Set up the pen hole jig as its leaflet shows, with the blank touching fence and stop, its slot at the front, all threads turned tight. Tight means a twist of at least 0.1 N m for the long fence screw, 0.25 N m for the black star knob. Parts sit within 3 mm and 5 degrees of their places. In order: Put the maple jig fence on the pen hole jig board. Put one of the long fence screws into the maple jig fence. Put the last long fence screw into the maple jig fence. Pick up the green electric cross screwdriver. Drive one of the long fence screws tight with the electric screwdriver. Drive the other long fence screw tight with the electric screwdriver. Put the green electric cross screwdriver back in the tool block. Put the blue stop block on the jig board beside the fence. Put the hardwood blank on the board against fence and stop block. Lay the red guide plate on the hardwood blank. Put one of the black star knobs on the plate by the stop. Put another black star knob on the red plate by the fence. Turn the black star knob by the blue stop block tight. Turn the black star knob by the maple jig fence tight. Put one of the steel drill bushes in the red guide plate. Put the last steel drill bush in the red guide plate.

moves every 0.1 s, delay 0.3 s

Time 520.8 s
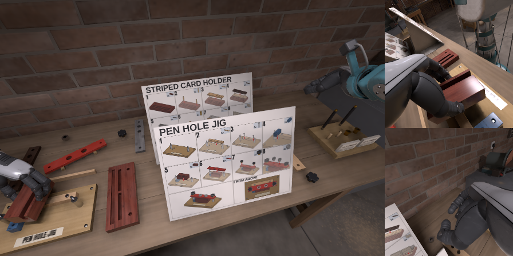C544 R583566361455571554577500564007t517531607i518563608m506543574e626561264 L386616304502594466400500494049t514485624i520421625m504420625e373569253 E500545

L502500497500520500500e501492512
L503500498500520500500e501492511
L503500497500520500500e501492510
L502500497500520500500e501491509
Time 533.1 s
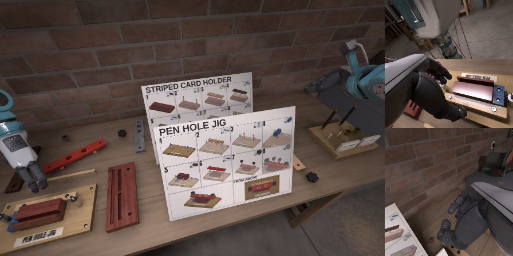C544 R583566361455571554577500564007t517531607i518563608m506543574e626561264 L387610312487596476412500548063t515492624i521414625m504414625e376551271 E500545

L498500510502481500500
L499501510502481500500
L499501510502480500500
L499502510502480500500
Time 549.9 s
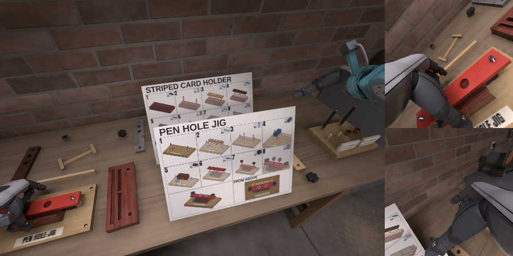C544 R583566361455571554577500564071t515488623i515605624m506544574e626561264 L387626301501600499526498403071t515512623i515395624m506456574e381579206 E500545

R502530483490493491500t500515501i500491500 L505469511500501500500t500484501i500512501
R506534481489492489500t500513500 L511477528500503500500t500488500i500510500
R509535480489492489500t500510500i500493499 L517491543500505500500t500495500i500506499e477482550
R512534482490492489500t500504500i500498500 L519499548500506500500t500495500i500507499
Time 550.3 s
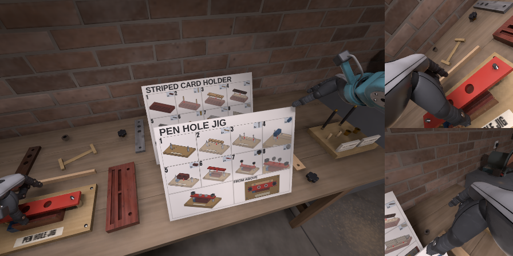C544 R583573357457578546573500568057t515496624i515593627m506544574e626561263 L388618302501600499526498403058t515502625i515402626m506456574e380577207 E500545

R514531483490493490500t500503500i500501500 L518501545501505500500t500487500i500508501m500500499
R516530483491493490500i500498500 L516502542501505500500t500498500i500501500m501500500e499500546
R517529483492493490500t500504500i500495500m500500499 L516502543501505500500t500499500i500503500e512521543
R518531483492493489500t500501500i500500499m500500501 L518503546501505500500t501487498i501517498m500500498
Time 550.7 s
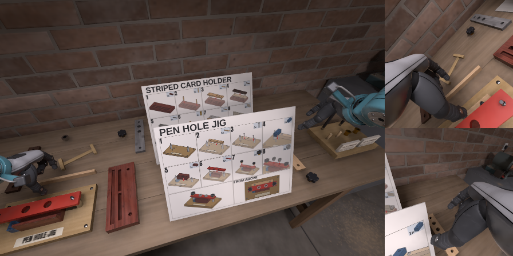C544 R587588348466590529565500576043t515507624i515587626m506544574e629559257 L395615319501600498519498402043t515492625i515413625m506456574e372571225 E500545

R521533482491493488500t500501500i500501500 L521503550501506500500t500502500i500500499m499500500
R524535480491493487500t500499500i500499500m500500501 L522503553501507500500i500496500m500500501
R524535479492492487500i500498500 L523503554501507500500
R522534481493492488500 L522503554502506501500
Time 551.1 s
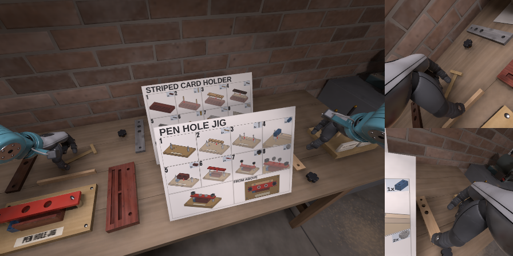C544 R595601341479597515557500582039t515510624i515586625m506543574e632557252 L402616338500600499512499401027t515482624i516424625m506456573e375576245 E500545

R517526485494494490500 L522503553502506501500
R512517490496497493500 L522503553501507500500
L521503553501507500500
R502502499 L520503550502506500500
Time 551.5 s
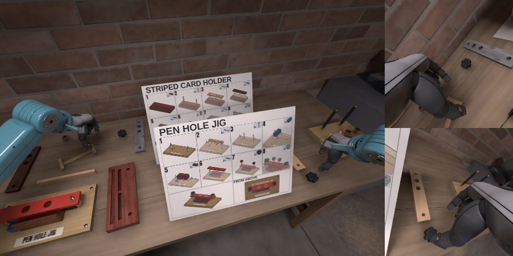C544 R606616331497600501547500589039t515509624i515584625m506544575e633554246 L412617363500600499502499400039t515490625i515416626m507456575e391583271 E500545

L516503539502504500500
L510502525501502501500
L505501512501501501500
hold
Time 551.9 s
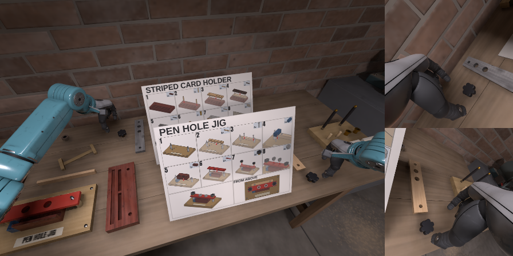C544 R608618330500600500546500589039t515509624i515584625m506544575e633554246 L419618381500600500493500400039t515490625i515416626m507456575e403579285 E500545

R499500500
hold
Ri500499500 L500501500t500499500
R500503500 L500504500
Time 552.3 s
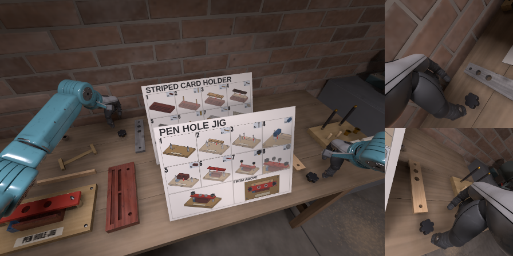C544 R608618330500600500546500589039t515509624i515584625m506544575e633554246 L421618386499600500492500400039t515490625i515416626m507456575e409576291 E500545

R500508501t500505500i500494500m500500499 L499509500t500494500i500505500m500500499
R500516502500501500500t500502500i500497500 L499517500t500498500i500502500
R501524502t500503500i500497500 L500525501t500497500i500503500
R500529502500501500500t500509499i500491499m500500498 L501529501500500499500t500491499i500509499m500500498
R501530501500501500500t500501500i500498500m500500501 L500529500t500498500i500503500m499500500
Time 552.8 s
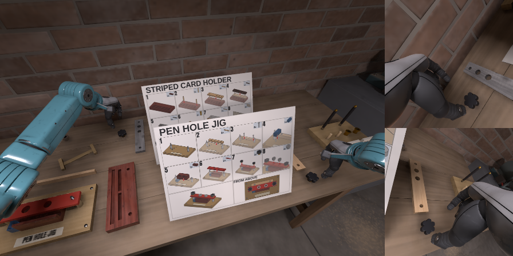C544 R608620330500600500546500589038t515510624i515582625m506544575e633555246 L421620386499600501492501400037t515489625i515417626m507456574e409577291 E500545

R500526501i500502500m500500501 L500526500t500502500i500498500m500500501
R500521500t500499500i500502500 L500522500t500501500i500499500
R500515500t500504500i500496500 L500515500t500496500i500505500m500500501
R500510499 L500509500i500505500
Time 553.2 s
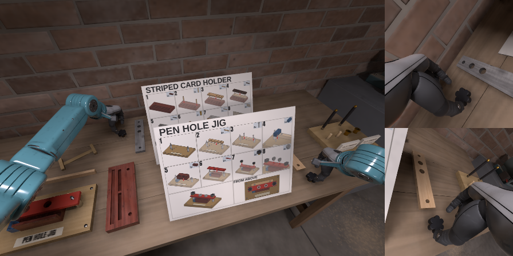C544 R608631331500600500547500588027t515517624i515575625m506544573e631562248 L421631386500600500492500400026t515482624i515424625m506456573e412579290 E500545

Rt500505500i500496500 L500505500t500495500i500505500
R500501500t500504500i500496500 Lt500496500i500505500
Rt500504500i500496500 Lt500496500
Rt500504500i500496500 Lt500496500i500505500
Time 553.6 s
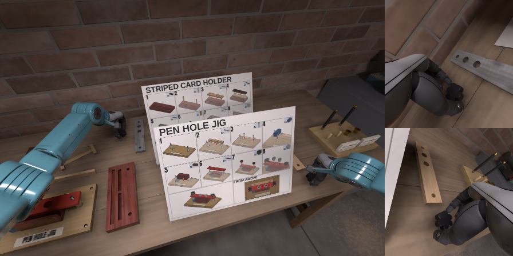C544 R608638331500600500547500588027t516517624i515574625m506544574e630565248 L421638386500600500492500400025t515481624i515426625m506457574e414580291 E500545

Ri500496500 Lt500496500i500505500
Rt500504500i500496500 Lt500496500i500505500
Ri500496500 Lt500497499i500504499
Rt500501500i500499500 Lt501491498i501509498m500500497
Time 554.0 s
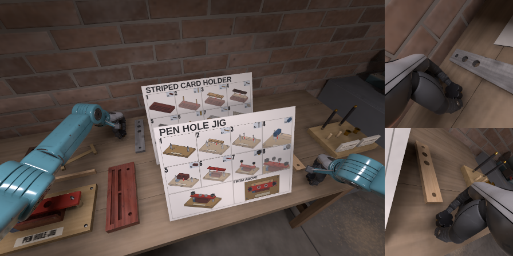C544 R608638331500600500547500588020t516522624i515570625m506544574e630565248 L421638386500600500492500400018t515477624i516430625m506457574e414580291 E500545

Rt500505499i501494499m500500499 Lt501485496i502514496
Rt500511497i501489497m500500497 Lt501484496i502515496m500500497
Rt501513497i502487496 Lt501483496i502516495m500500497
Rt501513497m500500497 Lt501484496m500500497
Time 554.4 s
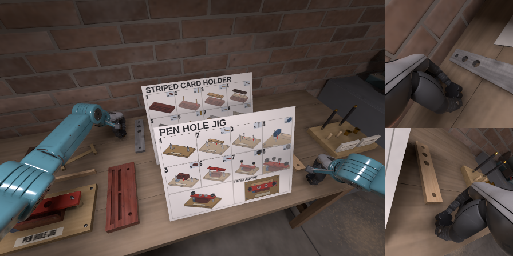C544 R608638331500600500547500588017t516523624i515568626m506544574e630565248 L421638386500600500492500400016t515475624i516433625m506456573e414580291 E500545

Rt501514497i502486496m500500497 Lm500500497
Rt501515496m500500497 Lm500500497
Ri501486496m500500497
Rm500500497 Lm500500497
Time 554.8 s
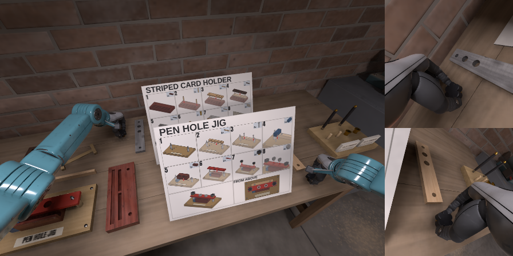C544 R608638331500600500547500588015t516525624i516567625m507544571e630565248 L421638386500600500492500400015t515474624i516433625m506456569e414580291 E500545

Ri502485496m500500497e499504498
Rm500500497e496512495 Lm500500497
Re494518492
R500500500m500501498e492521490
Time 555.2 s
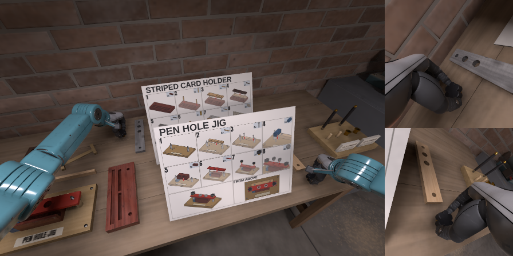C544 R608638331500600500547500588015t516525624i515567625m507544567e630565248 L421638386500600500492500400015t515474624i516433625m506456566e414580291 E500545

Re491523490 Lm500499499
Re489524490
Re486527490
Re482529490
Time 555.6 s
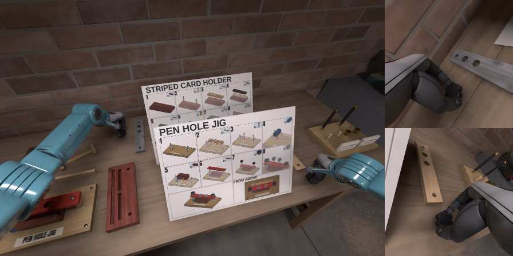C544 R608638331500600500547500588015t516525624i516567625m507544564e628572245 L421638386500600500492500400015t515474624i516433625m506456563e414580291 E500545

Re479530490
Re477529492
Re482521495
hold
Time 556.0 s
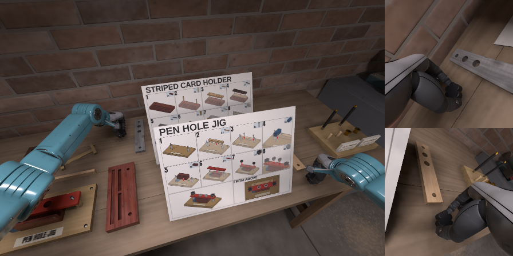C544 R608638331499600500547501588015t516525624i516567625m507545564e622583241 L421638386500600500492500400015t515474624i516433625m506455563e414581291 E500545

R500500500
hold
hold
R500494500 L500495500
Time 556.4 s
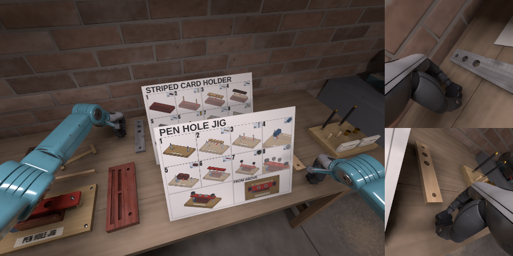C544 R608638331500600500547500588015t516525624i516567625m507545564e615591238 L421638386500600500492500400015t515474624i516433625m506455563e415580291 E500545

R500487498 L500488499500499500500
R500477491500496500500 L501478496500498500500
R500471481500492500500 L503469491500496500500
R500475469500487500500 L506464481500491500500
R500482461500483500500 L509464472500487500500
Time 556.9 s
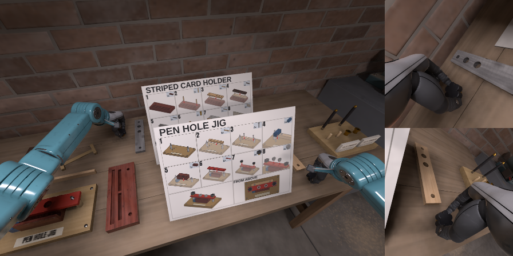C544 R608636331500600500547500588015t516525624i516567625m507545564e616590238 L421636386500600500493500400015t515474624i516433625m506455563e414580290 E500545

R499487458499481500500 L511465467500485500500
R498488459499481500500 L512466465499484500500
R498488459499481500500 L512467466499483500500e491503492
R499488458500481500500 L511469468499484500500
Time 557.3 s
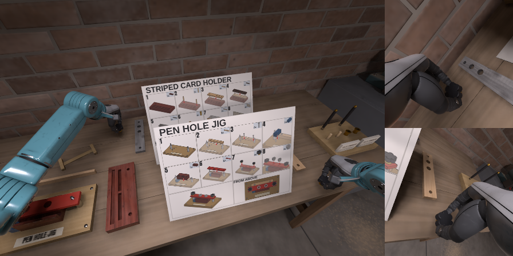C544 R608626319500600500531500595015t516525624i516567625m507545564e624579226 L423622379500600501504501400015t515474624i516433625m506455563e406583284 E500545

R500488458500482500500e486490454 L508476475499488500500
R501488461499483500500e481497459 L506484484499492499500
R501491470499486500500e480506470 L503492493
R500494480499491500500e484509481 L501498498499499500500
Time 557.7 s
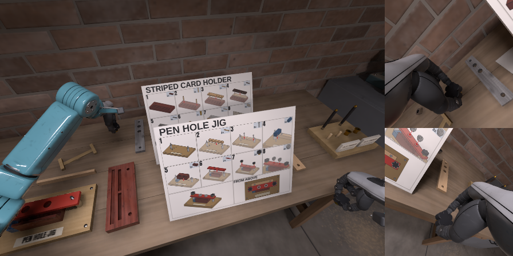C544 R607620301500600500504500600015t516525624i516567625m507545564e625570207 L428608365499600501527501404015t515474624i516433625m506455563e402585280 E500545

R500498489499496500500e491506491
hold
hold
R500500500500500501500
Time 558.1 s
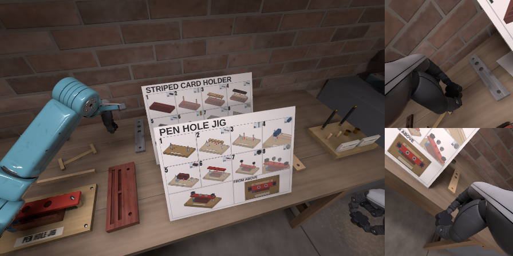C544 R607616289501600500484500599015t516525624i516567625m507545564e617571194 L429604360500600501534501406015t515474624i516433625m506455563e402585280 E500545

hold
R500500500500500500500
B499501503
B496503513
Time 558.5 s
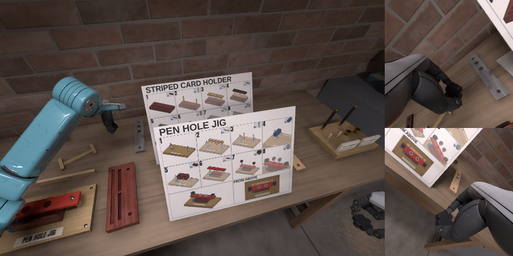C544 R607616288500600500483500599015t516525624i516567625m507545564e616571193 L429604360500600500534500406015t515474624i516433625m506455563e402585280 E500545

B492506528
B488509542
B484512553
B481514562
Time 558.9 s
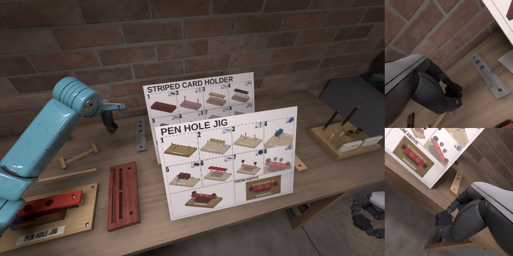C544 R607616287500600500483500599015t516525624i516567625m507545564e616571194 L429604360500600500534500406015t515474624i516433625m506455563e401585278 E500545

B479515568
B478515571
B478515571
R501500500 B479514567
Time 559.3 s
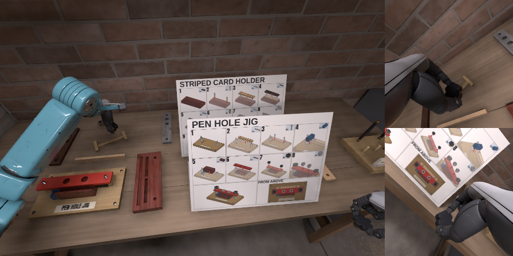C544 R607616287500600499483501599015t516525624i516567625m507545564e616571193 L429604360500600500534500406015t515474624i516433625m506455563e402585280 E500545

B481513561
B484511552
B488509541
B492506528
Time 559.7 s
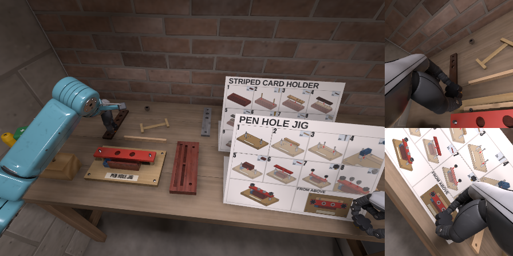C544 R607616288500600499483501599015t516525624i516567625m507545564e617571195 L430604360500600501534500406015t515474624i516433625m506455563e401585277 E500545

B497503513
hold
Lt503484496
hold
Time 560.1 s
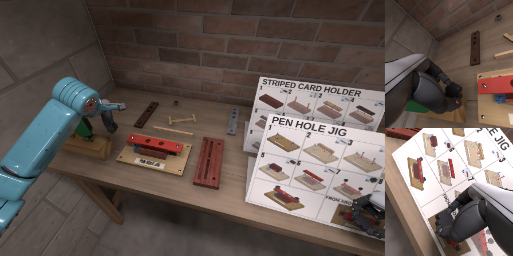C544 R607616288500600500483501599015t516525624i516567625m507545564e617571193 L430604360500600501534501406015t515474624i516433625m506455563e403585280 E500545

hold
hold
hold
L502497501500497500500
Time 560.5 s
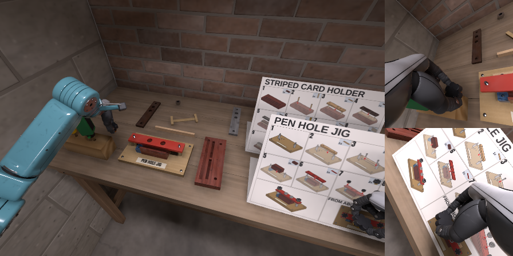C544 R607616288500600500483500599015t516525624i516567625m507545564e616571193 L429604360500600500534500406015t516475624i516433625m506455563e402585280 E500545

L504494503500493500500
L508495506500488500500
L511500507500484500500
L512506508500482501500t500484496
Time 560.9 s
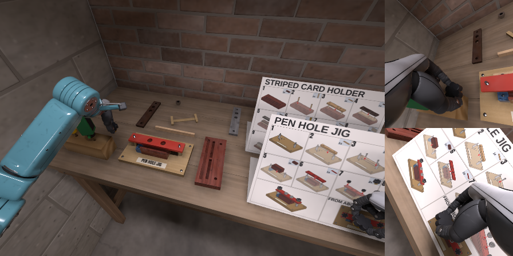C544 R607616288500600500483500599015t516525624i516567625m507545564e616571193 L430603360500600500536500407015t516475624i516433625m506455563e403585280 E500545

L512512508500481501500
L512516509500481500500
L513520509500481500500
L513521509500481500500
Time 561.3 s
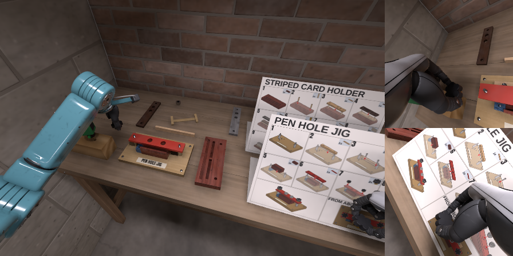C544 R607616288500600500483500599015t516525624i516567625m507545564e616571193 L434603363500600500555500416015t516475624i516433625m506455563e411585286 E500545

L512522508500482500500
L509518505501486501500
L506512503501491501500
L503506502
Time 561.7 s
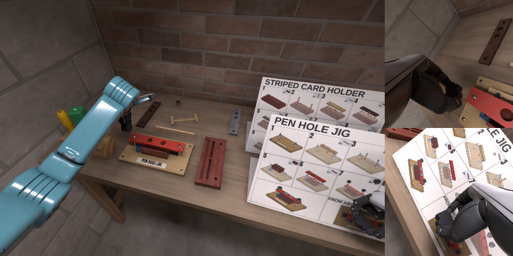C544 R607616288500600500483500599015t516525624i516567625m507545564e616571193 L439611367500600500576500435015t515475624i516433625m506455563e423585290 E500545

L501502501500499500500
L500500500
hold
hold
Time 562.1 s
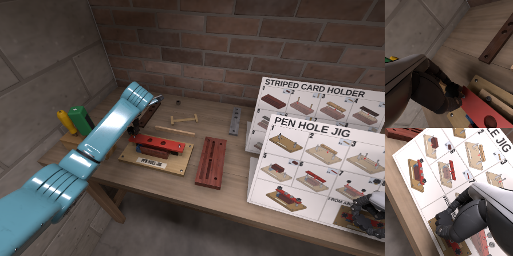C544 R607616288500600500483500599015t516525624i516567625m507545564e616571193 L442617369499600500585501447015t515475624i516433625m506455563e430585292 E500545

L500501500
L500502500
Rt502515497m500500499 L500504500
L500505501
L500505501
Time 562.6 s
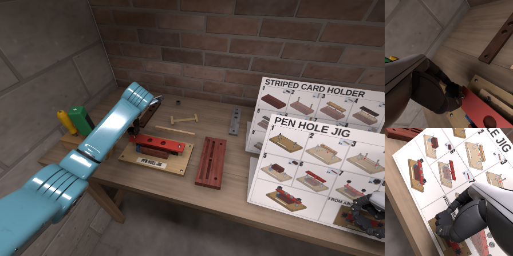C544 R607616288500600500483500599015t516525624i516567625m507545564e616571193 L442617369499600500585501447015t515475624i516433625m506455563e430585292 E500545

L500504500
hold
L500502500
hold
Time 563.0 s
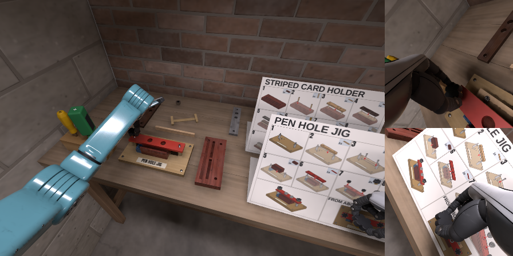C544 R607616288500600500483500599015t516525624i516567625m507545563e616571193 L442619369499600500584501447015t515475624i516433625m506455563e430586292 E500545

hold
hold
L500501500
L500502500501501500500
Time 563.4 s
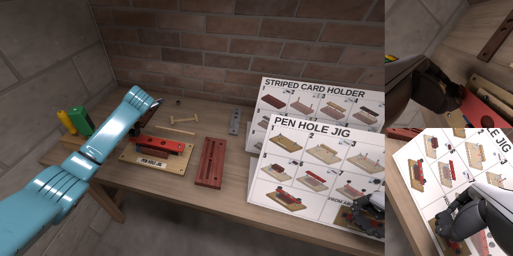C544 R607616288500600500483500599015t516525624i516567625m507545563e616571193 L442620369499600500585501447015t515475624i516433625m506455563e430586291 E500545

L499502500501507500500
L499502500500516500500
L499502500500528500500e472505489
L499502501500538500500
L499503501500545500500
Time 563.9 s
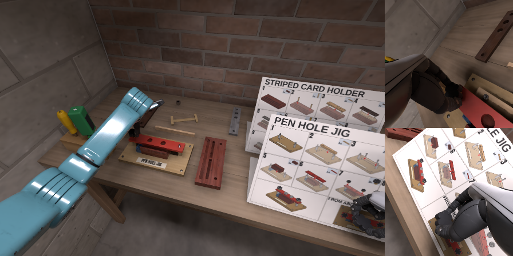C544 R607616288500600500483500599015t516525624i516567625m507545563e616571193 L442620369499600501581501441015t515475624i516434625m506455563e429587291 E500545

L499503501500547500500
L499502501500542500500
L499502501500535500500t501488497i501511497
L499502501500521500500t500496499i500504499
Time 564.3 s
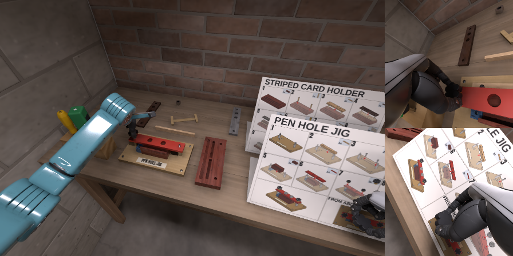C544 R607616288500600500483500599015t516525624i516567625m507545563e616571193 L442620369500600501537501407015t516475624i516434625m506455563e416588285 E500545

Lt499500500i500499500
Lt499501500i500498500
L499502500t499501500i500498500
Lt499502500i500498500
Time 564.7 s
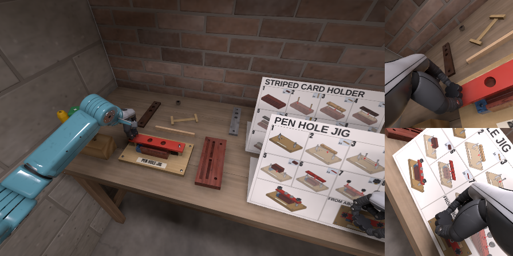C544 R607616288500600500483500599015t516525624i516567625m507545563e616571193 L442620369500600501497501400017t516476624i515433625m506455563e406586282 E500545

Lt499505500i500495500m500500502
Lt499508500i500492500m500501506
Lt499505500
Lt500502500m500500506
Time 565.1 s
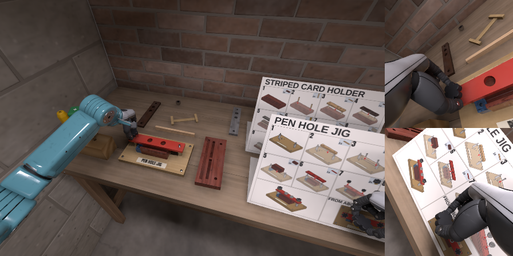C544 R607616288500600500483500599015t516525624i516567625m507545563e616571193 L442621369500600501497501400022t516479624i515430625m506455563e406586282 E500545

Lm500500506
hold
Lm500500503
hold
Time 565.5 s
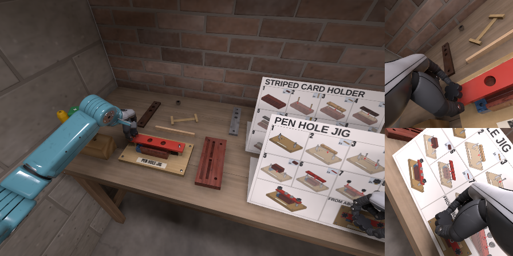C544 R607616288500600500483500599015t516525624i516567625m507545563e616571193 L442621369500600501497501400029t515484624i515423625m506456570e406586281 E500545

Rt500515496
hold
hold
L500498496
L502497491499500500500
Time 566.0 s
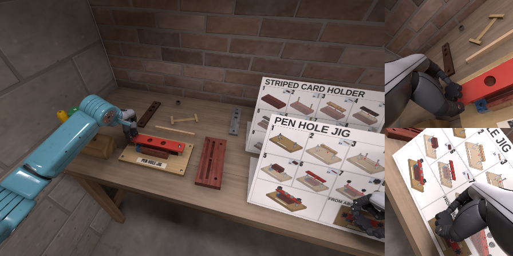C544 R607616288500600500483500599015t516525624i516567625m507545563e616571193 L442621369500600501497501400029t515484624i515423625m506456574e406586281 E500545

L509498487
L517499485
L515500480499499500500
L505501476i501505500
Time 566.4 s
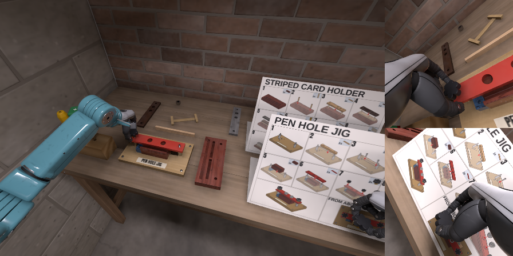C544 R607616288500600500483500599015t516526624i516567625m507545563e616571193 L442620367500600501497501400029t515484624i515423625m506456574e405586281 E500545

L490501478500498500500i501506500e483501485
L479501485i500508500
L473501499499497500500
L475502512499497500500i498501500
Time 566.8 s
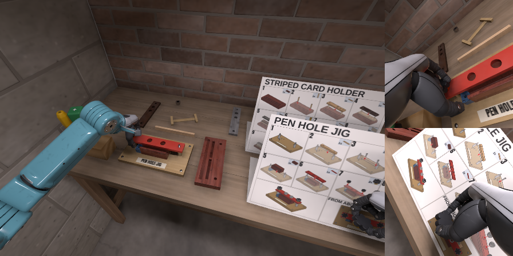C544 R607616288500600500483500599015t516526624i516567625m507545563e616571193 L446620359500600501498501400031t515484624i516419625m506456574e404589277 E500545

L486502522i498496501
L499502526500498500500i498492501
L514501521500498500500i498490501
L525500513i499490500
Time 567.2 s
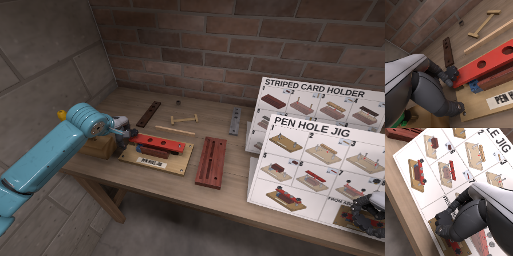C544 R607616288500600500483500599015t516526624i516567625m507545563e617571193 L438620360500600500501500400025t515484625i516432625m506456574e399588274 E500545

L527500499500499500500i500494500
L522500487500499500500i501498500
L511501478500499500500i502502500
L499501475500498500500i502507500
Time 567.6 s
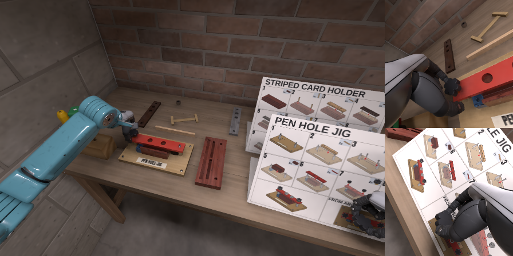C544 R607616288500600500483500599015t516526624i516567625m507545563e616571193 L443620366500600500503500400031t515484625i513419625m506456574e405587280 E500545

L485501481i501510500
L475501490499498500500i499511500
L472502504499497501500i498507499
L476502516
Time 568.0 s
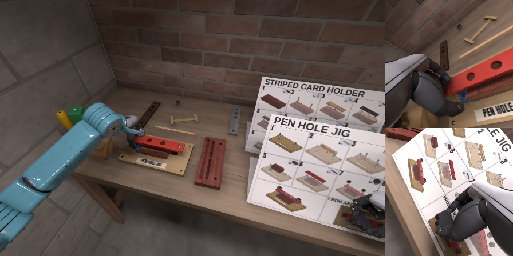C544 R607616288500600500483500599015t516526624i516567625m507545563e616571193 L447620358501600501505501400033t515484624i517416626m506456574e405590277 E500545

L491502524500497500500i498495500
L505501526i498491501
L519501518500499500500i498489502
L527500508500499500500i499492501
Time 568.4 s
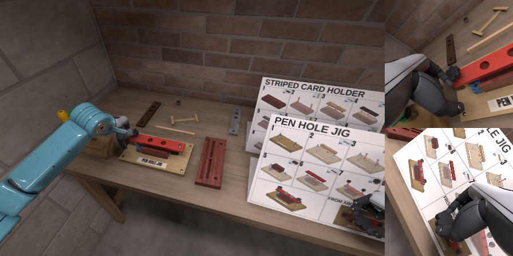C544 R607616288500600500483500599015t516526624i516567625m507545563e617571193 L438620360500600500507500400025t515484625i516432624m506456574e401589275 E500545

L526500494i501496500
L519500483500499500500
L506501477500499500500i502504500
L494501477500498500500i501507500e485503486
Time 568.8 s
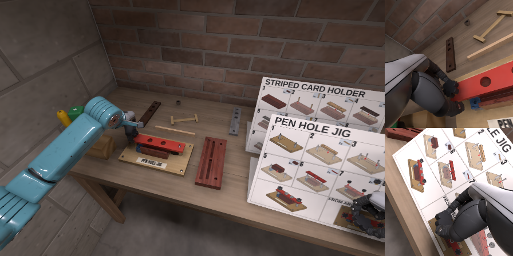C544 R607616288500600500483500599015t516526624i516567625m507545563e616571193 L444620366500600500510500401031t515484625i513418626m506456574e408588280 E500545

L481501485i500508500
L472501495499497500500i499510500
L472501509
L481502520499497500500i497497500
